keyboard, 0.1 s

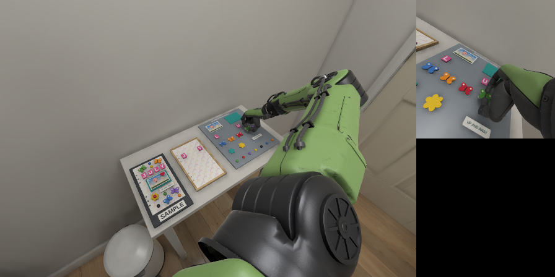R 194 613 611, -11 99 -11, -60 2 80, 5, tips 18 32 107, 18 60 109, 6 44 63, -10 42 56. Base. Head -51 48. Camera 629, 0 75 67, 100 0 0

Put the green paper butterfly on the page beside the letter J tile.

> a11 r5 s2 k1 q2 j1 x5
